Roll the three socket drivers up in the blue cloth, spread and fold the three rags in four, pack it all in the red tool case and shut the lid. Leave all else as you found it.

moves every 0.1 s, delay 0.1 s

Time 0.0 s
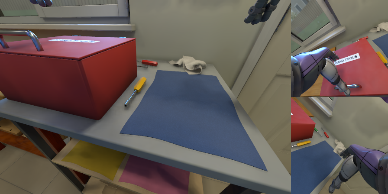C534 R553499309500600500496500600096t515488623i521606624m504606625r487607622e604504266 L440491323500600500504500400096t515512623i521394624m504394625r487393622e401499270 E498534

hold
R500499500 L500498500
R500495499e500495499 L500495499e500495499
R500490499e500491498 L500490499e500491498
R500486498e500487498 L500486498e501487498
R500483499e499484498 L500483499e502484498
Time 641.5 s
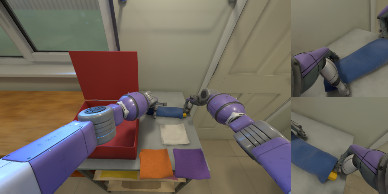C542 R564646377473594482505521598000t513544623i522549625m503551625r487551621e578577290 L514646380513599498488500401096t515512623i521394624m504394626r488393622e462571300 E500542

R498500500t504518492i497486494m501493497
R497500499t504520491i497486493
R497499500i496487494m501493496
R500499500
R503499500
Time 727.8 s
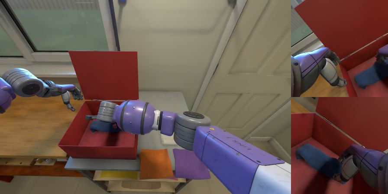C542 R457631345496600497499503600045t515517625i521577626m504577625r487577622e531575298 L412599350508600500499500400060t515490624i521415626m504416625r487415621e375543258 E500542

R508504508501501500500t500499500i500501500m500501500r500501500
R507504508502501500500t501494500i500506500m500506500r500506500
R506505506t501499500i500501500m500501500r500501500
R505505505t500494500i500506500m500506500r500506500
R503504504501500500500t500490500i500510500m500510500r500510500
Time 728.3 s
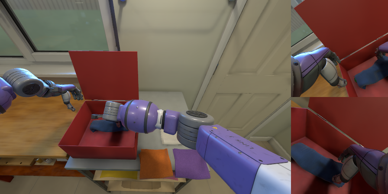C542 R461633349497600499500501600056t515511625i521583626m504583626r487583622e534575299 L412599350508600500499500400060t515490624i521415626m504416625r487415621e375543258 E500542

R502503502t500485500i500515500m500515500r500515500
Rt500485500i500515500m500516500r500515500
Rt500488499i500510499
Rt500494499r500506499
hold
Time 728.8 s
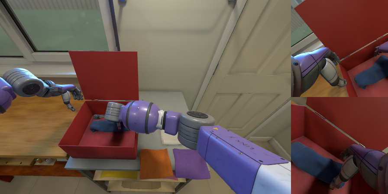C542 R462634350497600500500500600093t515493625i521601625m504601626r487601622e534575299 L412599350508600500499500400060t515490624i521415626m504416625r487415621e375543258 E500542

R501504501r500501500
R502508502500500501500
R502512502
R503514502500500501500
R502514501500500502500
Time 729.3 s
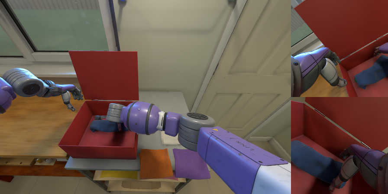C542 R462637351496600500500500600096t515491624i521602625m504603626r487603622e534577298 L412599350508600500499500400060t515490624i521415626m504416625r487415621e375543258 E500542

R502514501
R501513500
R500510500500501501500
R500506500
hold
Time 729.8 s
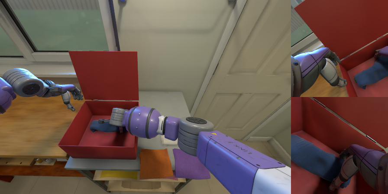C542 R463644351494600500500500600096t515491624i521602625m504603626r487603622e534579296 L412599350508600500499500400060t515490624i521415626m504416625r487415621e375543258 E500542

hold
Rt500502501i500499501m500499500r500499500
hold
Rt500503500i500497500
Rt500503500i500496500m500501499r500495500
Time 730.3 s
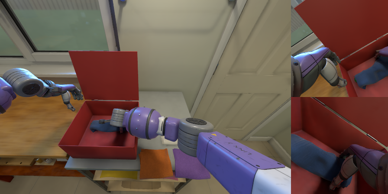C542 R463644351493600500501500600094t515492624i521602626m504602626r487602622e534580296 L412599350508600500499500400060t515490624i521415626m504416625r487415621e375543258 E500542

R500500499t500504501i500498501m500499500r500494500
Rt500507502i500498501m500498500
hold
Rm500498500
Rt500501500r500499500
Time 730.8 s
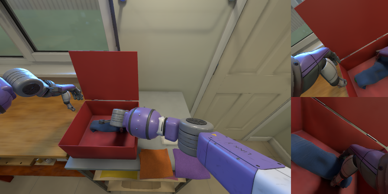C542 R463644351493600500501500600082t515500626i521594628m504600625r487597622e534580296 L412599350508600500499500400060t515490624i521415626m504416625r487415621e375543258 E500542

hold
R500500499i500504499
hold
R500501499
hold
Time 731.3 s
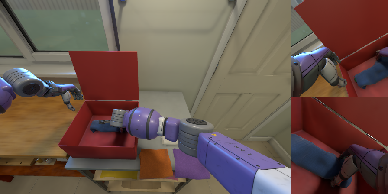C542 R463644351493600500501500600081t515500626i521593628m504599625r487596622e534580296 L412599350508600500499500400060t515490624i521415626m504416625r487415621e375543258 E500542

R500500499
hold
R500500498
hold
hold
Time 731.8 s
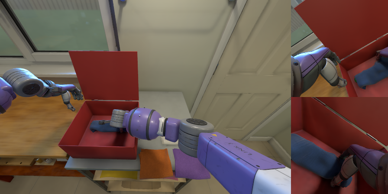C542 R463645350493600500501500600081t515500626i521593628m504599625r487596622e534580296 L412599350508600500499500400060t515490624i521415626m504416625r487415621e375543258 E500542

hold
R499500499
hold
hold
hold
hold
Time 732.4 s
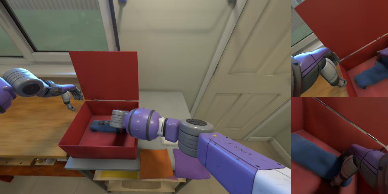C542 R463645350493600500501500600081t515500626i521594628m504599625r487596622e534580295 L412599350508600500499500400060t515490624i521415626m504416625r487415621e375543258 E500542

hold
Rt500504500i500501499m500499500
Rt500507501i500499500
Rm500498501
Rt500504500i500501499m500498500r500499500
Ri500502499
Ri500503499
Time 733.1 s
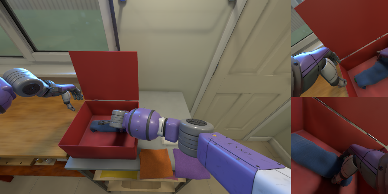C542 R463645350493600500501500600072t515507627i521589628m504598626r487596622e534580295 L412599350508600500499500400060t515490624i521415626m504416625r487415621e375543258 E500542

Rt500502500i500502498m500499500r500498500
hold
Rm500499500
Rt500503500i500500499m500498500r500498500
Ri500499500m500497500r500497500
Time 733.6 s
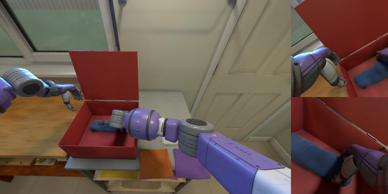C542 R463645350493600500501500600070t515508626i521590627m504596626r487595622e534580295 L412599350508600500499500400060t515490624i521415626m504416625r487415621e375543258 E500542

Rt500503499i500498500
Rt501503499i500498500m500498500r500497500
Rt501503499i500497500m500498500r500497500
Rt501504500i500496500m500496500r500495500
Rt500506499i500495499m500495499r500494500
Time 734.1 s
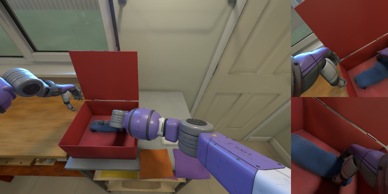C542 R463645350493600500501500600064t515511625i521588626m504593625r487592621e534580295 L412599350508600500499500400060t515490624i521415626m504416625r487415621e375543258 E500542

Ri500496499m500495500r500494500
R500500500t500507499i500495499m500495500r500494500
Rt501509498i500493499m500492500r500491500
Rt501510498i500493499m500492499r500490500
Rt501511498i500493499m500493499r501490500
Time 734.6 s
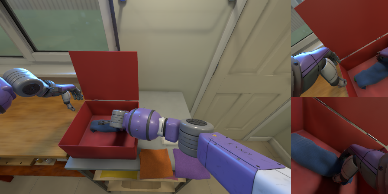C542 R463645350493600500501500600053t515515625i521581625m504585625r487587622e535580295 L412599350508600500499500400060t515490624i521415626m504416625r487415621e375543258 E500542

Rt500510499i500494500m500495500r501498500
Rt500509499i500495500r501498500
Rt500507499i500497500
Rt500503500i500497500m500498500
Rt500502500
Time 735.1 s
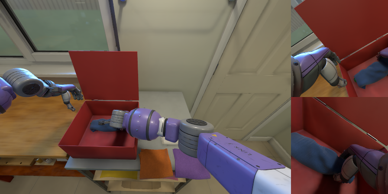C542 R463645350493600500501500600044t515519624i521577625m504578625r488581622e535580295 L412599350508600500499500400060t515490624i521415626m504416625r487415621e375543258 E500542

Rt500501500i500498500
Rt500501500
Rt500501500
Rt500499500i500501500m500501500r500501500
Rt500496500i500504500m500504500
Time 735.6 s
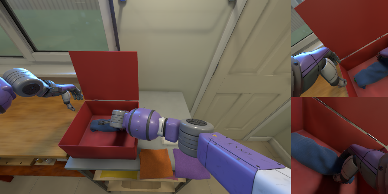C542 R463645350493600500501500600045t515517624i521577625m504578625r488581622e534580295 L412599350508600500499500400060t515490624i521415626m504416625r487415621e375543258 E500542

Rt500494500i500505500m500505500r500502500
Ri500504500m500504500
Rm500502500
Rt500497500i500503500m500503500r500503500
Rt500497500i500503500
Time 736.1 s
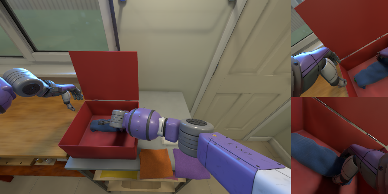C542 R463645350493600500501500600056t515511624i521582625m504583625r488583622e534580295 L412599350508600500499500400060t515490624i521415626m504416625r487415621e375543258 E500542

Ri500503500
hold
Rt500496500i500504500m500504500r500503500
Rr500504500
hold
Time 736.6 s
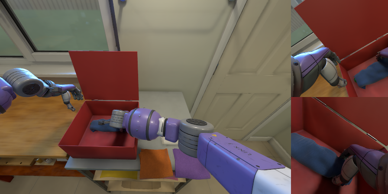C542 R463645350493600500501500600063t515508624i521586625m504586625r488586622e534580295 L412599350508600500499500400060t515490624i521415626m504416625r487415621e375543258 E500542

R500499500r500501500
Rt500497500i500503500m500503500r500503500
hold
hold
hold
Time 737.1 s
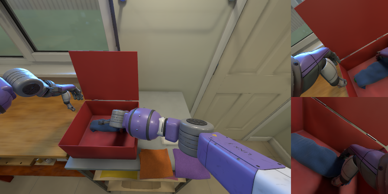C542 R463644350493600500501500600072t515503624i521591625m504591625r488591622e535580296 L412599350508600500499500400060t515490624i521415626m504416625r487415621e375543258 E500542

R500499500t500497500i500503500m500503500r500503500
R500497500
R500494500t500496500i500503500m500503500r500503500
R501491500i500502500m500502500e504495505
R501489500t500499500i500501500m500501500e504493505
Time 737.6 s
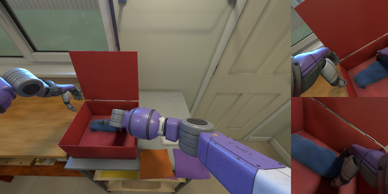C542 R463643350493600500501500600079t515500624i521594625m504594625r488595622e535580296 L412599350508600500499500400060t515490624i521415626m504416625r487415621e375543258 E500542

R500486500
R499483499t500502500i500499500m500499500r500496500
R499481498500500499500t501507501i500497500m500498500r500499500
R499478498t500503500m500497500r500498500
R499475499500500499500t500504500m500498500
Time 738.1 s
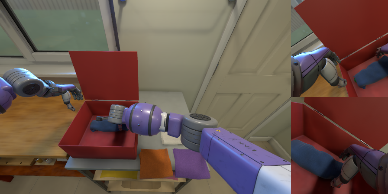C542 R463635349493600500501500600078t515501624i521594625m504594625r488593622e537577298 L412599350508600500499500400060t515490624i521415626m504416625r487415621e375543258 E500542

R500473498500500499500t500499500
R501469497t500501500i500499500m500499500r500497500e504486509
R502465496501500499500t500505500i500496500m500498500r500494500
R502462495501500498500t500503500m500496500r500497500
R502462494502500498500t500504500i500495500m500495500r500496500
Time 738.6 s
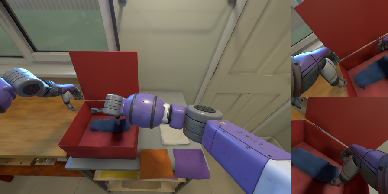C542 R463620348495600501501499600072t515504625i521591625m504592625r488590622e539571302 L412599350508600500499500400060t515490624i521415626m504416625r487415621e375543258 E500542

R502468495t500503500i500495500m500495500r500496500
R502476496501500500500t500501500i500499500m500499500
R502488499t500506500i500497500m500499500
Rt500499500i500499500
R500500500t500504500i500497500m500498500
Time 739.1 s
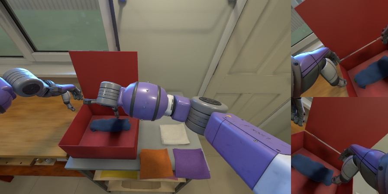C542 R464606346496600504501496600062t515509625i521586625m504587625r488585622e540566304 L412599350508600500499500400060t515490624i521415626m504416625r487415621e375543258 E500542

Rt500499500i500499500
R504499499t500501500i500499500m500497500r500499500
R516497499501500500500t500503500i500497500m500499500e517497502
R530494500502500500500t500500499i500499500m500499500
R540493500503500500500t500501500i500499500r500497500
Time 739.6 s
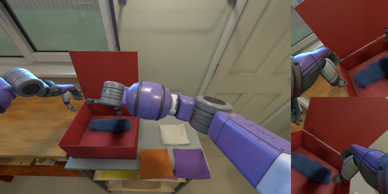C542 R469605346496600505501495600056t515512625i521582625m504584625r488584622e543566305 L412599350508600500499500400060t515490624i521415626m504416625r487415621e375543258 E500542

R543493500503500500500t500505500i500497500m500497500r500496500
R543495499503500499500t500503500i500498500m500496500
R541498499504500499500t500503500i500498500m500499500r500497500e541497492
R539501499505500500500t499500500i500499500m500499500r500499500
R536503498505500500500t500501500r500498500
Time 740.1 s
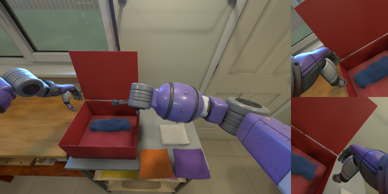C542 R491602346497599512501488599050t515515624i521580625m504581625r488580622e565565302 L412599350508600500499500400060t515490624i521415626m504416625r487415621e375543258 E500542

R535505497505500499500t500505500i500497500m500498500
R534507496506500499500t500501500i500498500m500496500
R533509495507500499500t500503500i500498500m500499500
R531510495507500499500t500499500m500498500e530500482
R530511495507500499500
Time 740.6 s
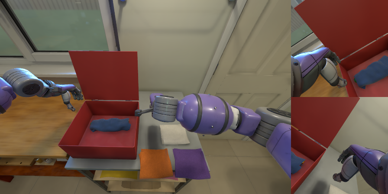C542 R508605344497597523500477597045t515518624i521577625m504579625r488578622e582567294 L412599350508600500499500400060t515490624i521415626m504416625r487415621e375543258 E500542

R529512495507501499500
R529514493508501499500m500499500
R530518492510500499500
R529522490510500500500
R528524489510500500500e520505473
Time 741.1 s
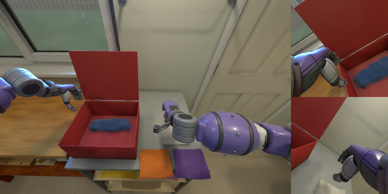C542 R524613341499593537500463593045t515517624i521577625m504577625r488578622e596568282 L412599350508600500499500400060t515490624i521415626m504416625r487415621e375543258 E500542

R526524489510501499500e516504476
R524523491510501499500
R518519492508500500500
R513515494506500500500
R506507497
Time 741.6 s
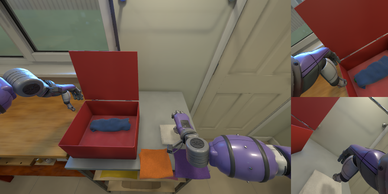C542 R536624337500586552500448586045t515517624i521577625m504577625r488578622e604571270 L412599350508600500499500400060t515490624i521415626m504416625r487415621e375543258 E500542

hold
hold
hold
B496503500
B489510500
B479518499
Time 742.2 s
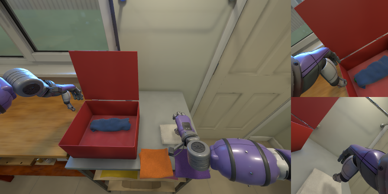C542 R536625336500585553501447585045t515517624i521577625m504577625r488578622e604572268 L412599350508600500499500400060t515490624i521415626m504416625r487415621e375543258 E500542

B471526498
B464531498
B462533499
B463532499
B467529499
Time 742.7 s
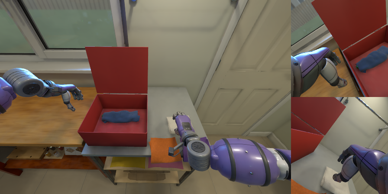C542 R537625337500585553501447585045t515517624i521577625m504577625r488578622e607572270 L412599350508600500499500400060t515490624i521415626m504416625r487415621e377543260 E500542

B473524499
B482516499
B491507499
hold
hold
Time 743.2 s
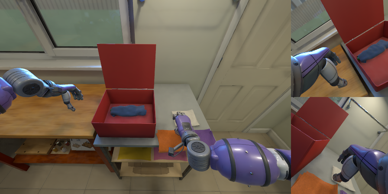C542 R537624337500585553501447585045t515517624i521577625m504577625r488578622e605572269 L412599350509600500499500400060t515490624i521415626m504416625r487415621e376543259 E500542

hold
hold
hold
hold
hold
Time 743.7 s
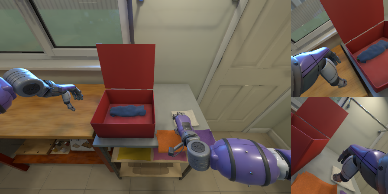C542 R537625337500585553501447585045t515517624i521577625m504577625r488578622e605572268 L412599350508600500499500400060t515490624i521415626m504416625r487415621e375543258 E500542

hold
hold
R498501492503500500500
R497502484505500500500t500499500i500501500m500501500
R496504477508500500500
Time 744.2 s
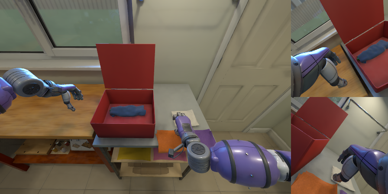C542 R536625335500583555501445583045t515517624i521577625m504577625r488578622e605572267 L412599350508600500499500400060t515490624i521415626m504416625r487415621e375543258 E500542

R496505476509499500500
R495508474510499500500
R496508474511500500500t500499500i500501500r500501500e494515490
R496510474511500500500
R496510477511500500500t500499500m500501500
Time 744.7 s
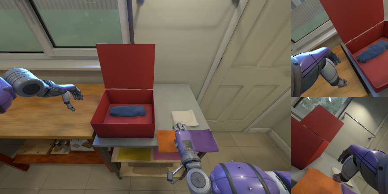C542 R534628322500572569500431572047t515516624i521578625m504578625r488578622e603579261 L412599350508600500499500400060t515490624i521415626m504416625r487415621e375543258 E500542

R496513478511500500500
R496515479512500500500t500499500i500501500
R496520479512500500500
R497522481512500500500
R497522485511500500500e481519495
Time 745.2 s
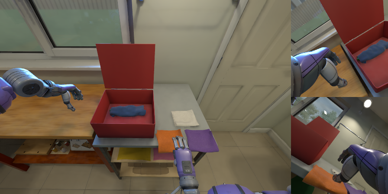C542 R532635311500557582500418557049t515515624i521579625m504579625r488579622e597588256 L412599350508600500499500400060t515490624i521415626m504416625r487415621e375543258 E500542

R498521490510500500500e481516497
R499519495508500500500e483514498
R500518498507500500500
R500517501505500500500
R500515503505500500500
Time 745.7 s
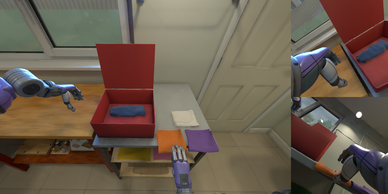C542 R531645308499542591500409542049t515515624i521579625m504579625r488579622e588597254 L412599350508600500499500400060t515490624i521415626m504416625r487415621e375543258 E500542

R500512503504500499500
R500508502
R500505501501501500500
R500502500
hold
